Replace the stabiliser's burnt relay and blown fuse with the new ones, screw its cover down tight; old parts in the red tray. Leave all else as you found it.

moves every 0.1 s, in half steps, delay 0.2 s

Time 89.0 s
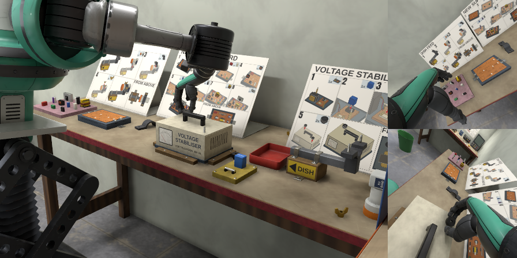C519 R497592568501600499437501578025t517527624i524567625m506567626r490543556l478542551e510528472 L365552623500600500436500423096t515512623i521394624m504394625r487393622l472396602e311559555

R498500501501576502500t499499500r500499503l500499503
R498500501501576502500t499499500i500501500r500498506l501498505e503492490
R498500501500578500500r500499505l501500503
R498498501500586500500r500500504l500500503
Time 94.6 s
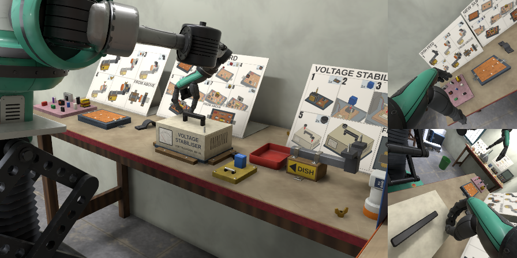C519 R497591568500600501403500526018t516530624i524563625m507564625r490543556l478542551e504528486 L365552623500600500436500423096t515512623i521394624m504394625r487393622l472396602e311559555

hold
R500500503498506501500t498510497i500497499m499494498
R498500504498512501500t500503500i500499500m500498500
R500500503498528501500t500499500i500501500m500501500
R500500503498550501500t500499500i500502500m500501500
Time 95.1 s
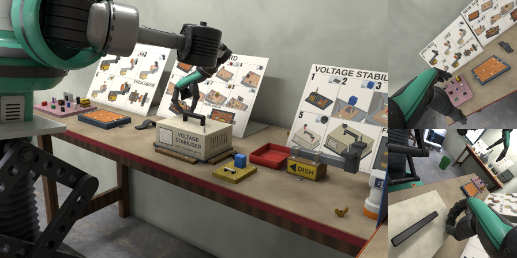C519 R497591567501600501404500526018t515530624i524562625m507565625r490543556l478542551e504528485 L365552623500600500436500423096t515512623i521394624m504394625r487393622l472396602e311559555

R501502502498580501500t500499500i500503500m500502500e532492428
R500500500500602500500t500498500i500503500m500503500
R499500498501600502500t500495499i500505500m500504499r500499502l500499501
R497498500503588500500i499505500r500499504l501498503e518468450
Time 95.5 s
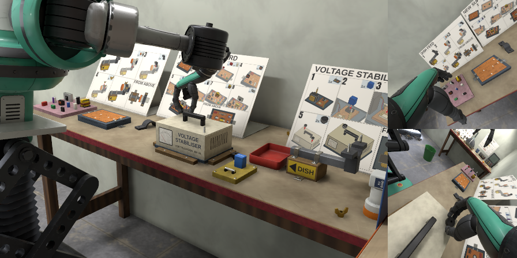C519 R497591568501600500418501557022t515528625i524565625m507566626r490543556l478542551e508528476 L365552623500600500436500423096t515512623i521394624m504394625r487393622l472396602e311560555

R498498501503580500500t500497500i499503501m500502500l501498506
R498498501501578502500r500499506l500500504
R497500500501576502500l500499503
R500498500500576500500r500499505l500500502
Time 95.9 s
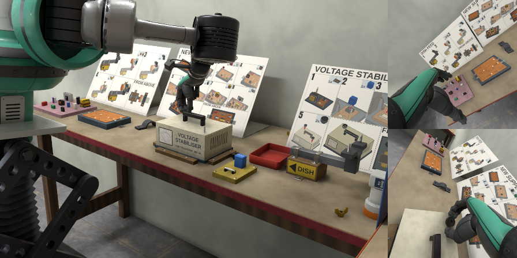C519 R497591568501600500469500595032t515524624i524570625m507570625r490541559l479540554e513522465 L365552623500600500436500423096t515512623i521394624m504394625r487393622l472396602e311559555

R500500500500586500500r500500502
R500498503503596500500r500500502l500500502
R501498504503606500500
R501498504500614500500
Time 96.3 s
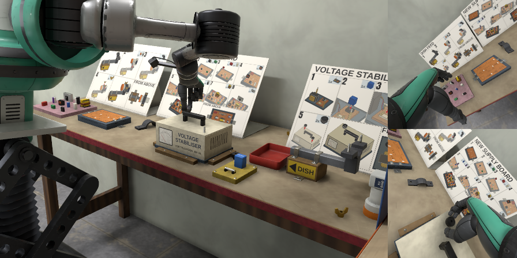C519 R496591567500600499523501597032t515523625i523570626m507571625r490540565l478540558e513521465 L365552623500600500436500423096t515512623i521394624m504394625r487393622l472396602e311559555

R501500502498618501500e465522589
R500500500497618500500
R500500500497618500500
R500500500497620500500e437528591
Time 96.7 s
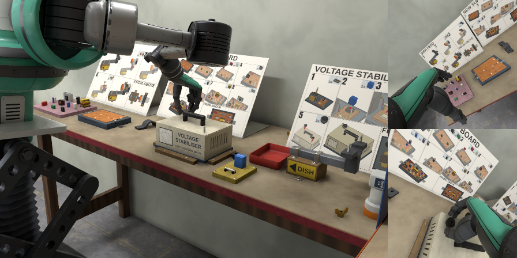C519 R496591568499600501584500554032t515523625i523570626m507571625r490540566l478539559e509526477 L365552623500600500436500423096t515512623i521394624m504394625r487393622l472396602e311559555

R499500498498620501500e434520586
R499500498497618502500e433498582
R498502497497604502500e439492570
R498500497496580501500e451486552
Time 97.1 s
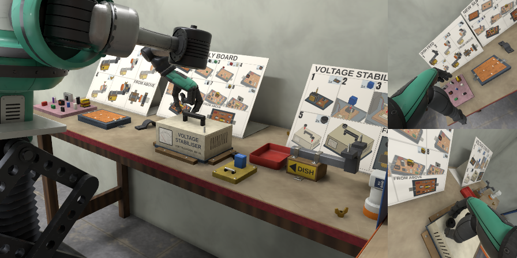C519 R497591569500600502596500474032t515523625i523570626m507571625r490540566l478539559e497531494 L365552623500600500436500423096t515512623i521394624m504394625r487393622l472396602e311559555

R498500497498550501500
R499498498500522500500
hold
hold
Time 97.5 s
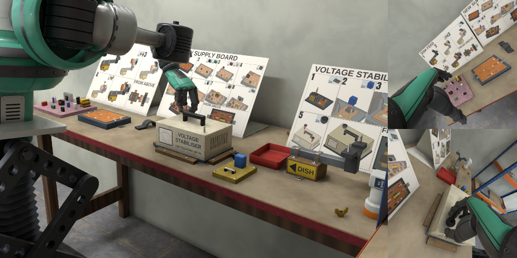C519 R497591568500600500566500425032t515523625i523570626m507571625r490540566l478539559e488529505 L365552623500600500436500423096t515512623i521394624m504394625r487393622l472396602e311559555

Rt500501500i500498500m500499500
R500500500500498500500t500506500i500494500m500495500
R500498500500496500500i500494500m500495500
R500498500500492500500t500506500i500494500m500494500
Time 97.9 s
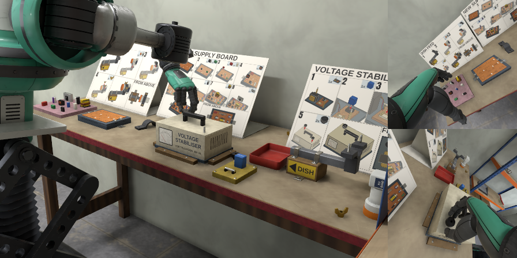C519 R496591568500600500564500423031t515524625i523569626m507570625r490540566l478539559e487530505 L365552623500600500436500423096t515512623i521394624m504394625r487393622l472396602e311559555

R500498500500488500500t500505500i500493500m500494500
R500498500500478500500t500501499i500497499m500499499
R500498500500462500500t501507498i500496498m499497498r500500499l501500500e524486483
R500500503500430500500t501513496i499494497m499496497r500500497l501500498
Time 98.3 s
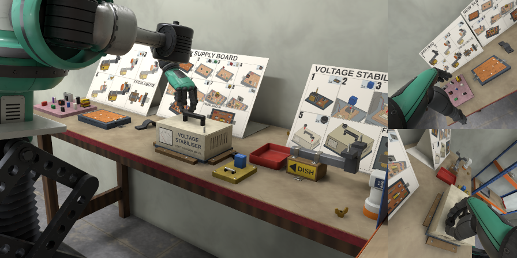C519 R497591568500600500569500428021t515528625i524564627m507564626r490540566l478539559e488529505 L365552623500600500436500423096t515512623i521394624m504394625r487393622l472396602e311559555

R500498500500402500500t501515496i499492498m500494498
R500498500500386500500m500494498r500500497l501500497e564468432
R502498499502382499500i499493498r500500497
R500498500502382499500m500494498l501500498
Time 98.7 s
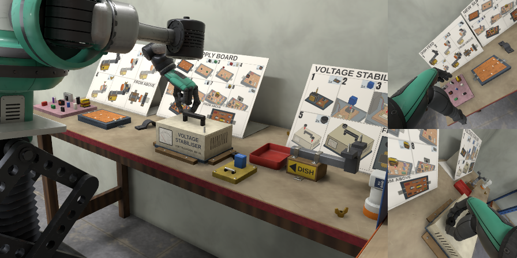C519 R496591568500600500597500474018t515530624i524563625m506564625r490540563l479540557e496526498 L365552623500600500436500423096t515512623i521394624m504394625r487393622l472396602e311560555

R500498500499382498500t500514496r500500497l500500498e551472412
R502498499499382498500
R502498499500384500500r500500497l500500498e534476414
R502500499501390502500
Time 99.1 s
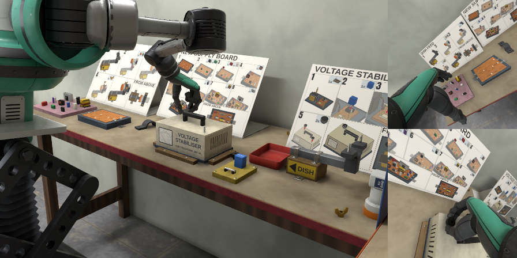C519 R496591568501600499584500555018t515530624i524562625m506564625r490540560l479540554e508520482 L365552623500600500436500423096t515512623i521394624m504394625r487393622l472396602e311560555

R502500499501398502500r500501498l500501498e515470452
R502500499500410500500
R502500499500422500500
R503500500500430503500r499501499l500501499
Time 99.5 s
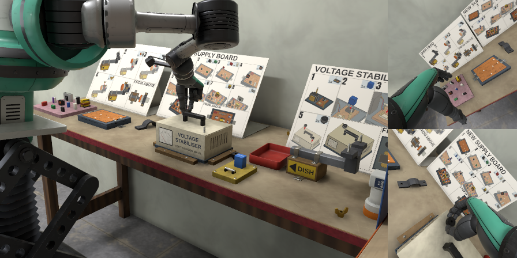C519 R496591567501600499523500597018t515530624i524562625m506564625r491541558l479540552e513515468 L365552623500600500436500423096t515512623i521394624m504394625r487393622l472396602e311560555

R503500500501432502500
R503500500500432500500
R501500502500430500500r500501499e493558510
R501500502500426500500e487570519
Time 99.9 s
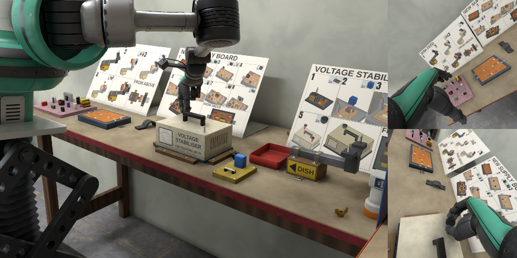C519 R496591567501600500474500596018t515530624i524562625m506564625r490542557l478541551e513514467 L365552623500600500436500423096t515512623i521394624m504394625r487393622l472396602e311560555

R503500500500414500500
R502500499498400501500
R500500500498404501500
R500500500498424501500
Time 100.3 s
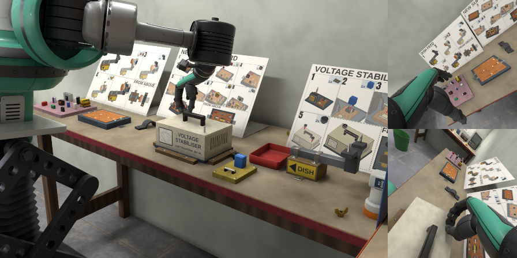C519 R497591568501600500426500567018t516530624i524563625m506564625r490542556l478541551e511525471 L365552623500600500436500423096t515512623i521394624m504394625r487393622l472396602e311559555

R500500500500452500500
hold
hold
Rt498510497i499494499m500496499r500501499
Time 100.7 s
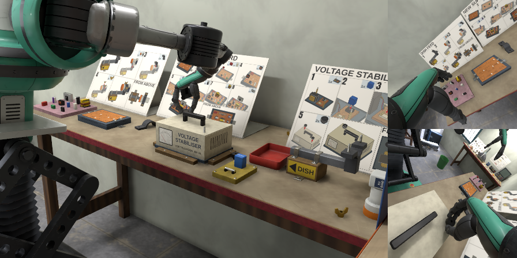C519 R497591568500600501404500527018t516530624i524563625m506564625r490542556l478541551e504528485 L365552623500600500436500423096t515512623i521394624m504394625r487393622l472396602e311559555

Rt498508498i499496499m500497499
Rt499504499i499498499m500498499r500501500
R500500500500506500500t501500500i500500499m500500499r500499500
R500500500500522500500t500499500i500501500m500501500
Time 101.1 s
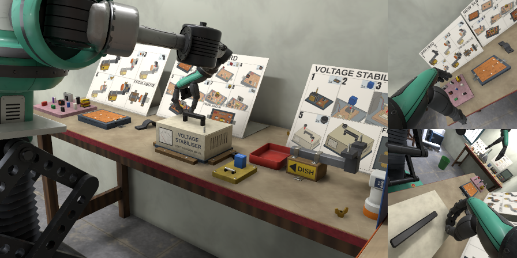C519 R497591568500600501404500527019t515530624i524563626m506564625r490543556l478541551e504528485 L365552623500600500436500423096t515512623i521394624m504394625r487393622l472396602e311559555

R500500500500542500500t500499500i500502500m500502500
R500500500500570500500t500498500i500503500m500502500e532488435
R500500500500596500500t500497500i500504500m500504500
R499498498500600500500t500496500i500505500r500498503l500500503
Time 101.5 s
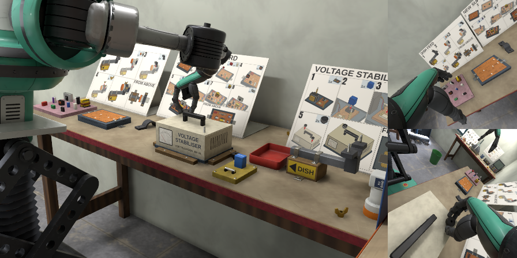C519 R497591568500600500411500546023t515528625i524565625m506566625r490542556l478541551e506529481 L365552623500600500436500423096t515512623i521394624m504394625r487393622l472396602e311559555

R499498498503590500500r500499506l500499503
R498498501503582500500m500501500r500499505l501498506e514460465
R497498500501578502500
R497498500501576502500r500501504l500500503e503484488
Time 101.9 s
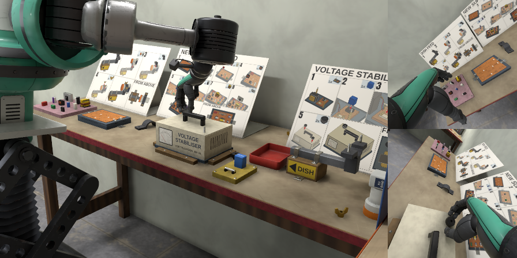C519 R497591568501600500458501591031t515524625i524570625m506569625r490540560l478541554e512524467 L365552623500600500436500423096t515512623i521394624m504394625r487393622l472396602e311559555

R500498500501576502500l500500502
R500500500500582500500r500500502l500500502
R500498503502594499500r500500502
R500500503502604499500r500499501
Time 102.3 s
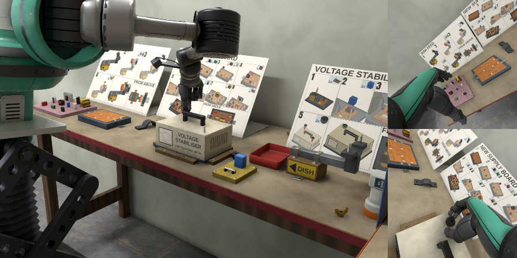C519 R496591567500600500511500599031t515524625i524570625m506570625r490541564l478540558e513520464 L365552623500600500436500423096t515512623i521394624m504394625r487393622l472396602e311559555

R501498504502612499500r500499501e480520566
R501500502500616500500
R501500502498618501500e460520592
R500500500498618501500
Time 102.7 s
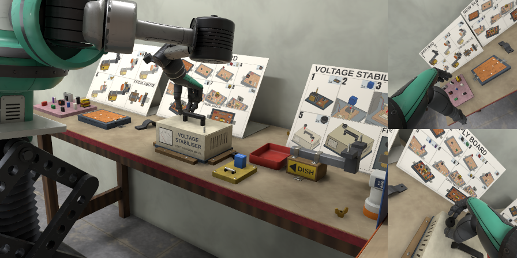C519 R496591568500600501574499567031t515523625i524570625m506570625r490540566l479540559e511524471 L365552623500600500436500423096t515512623i521394624m504394625r487393622l472396602e311559555

R500498500497620500500
R499500498496620501500e434528586
R497502500497618502500e432512583
R496502498497608502500e436492572
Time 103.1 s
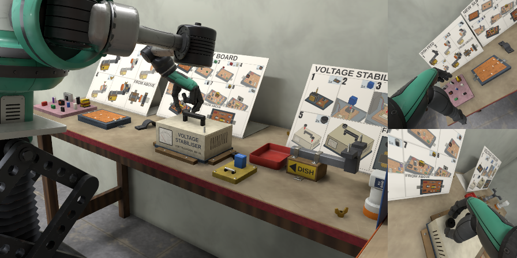C519 R497591568500600502600500490031t515523625i524570625m506570625r490540566l479540559e502529489 L365552623500600500436500423096t515512623i521394624m504394625r487393622l472396602e311560555

R498498497498588501500
R499496498497560500500
R498502497498530501500
hold
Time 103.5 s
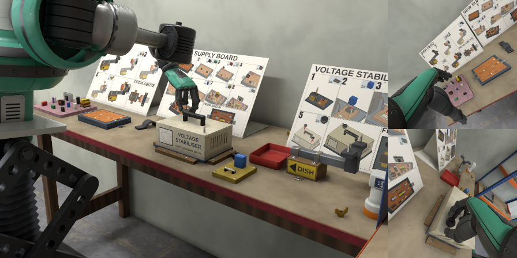C519 R497590568500600501570500429031t515523625i524570625m506570625r490540566l479540559e490530503 L365552623500600500436500423096t515512623i521394624m504394625r487393622l472396602e311559555

hold
hold
R500498500500498500500t500505500i500496500m500496500
R500498500500496500500t500506500i500495500
R500498500500492500500m500495500
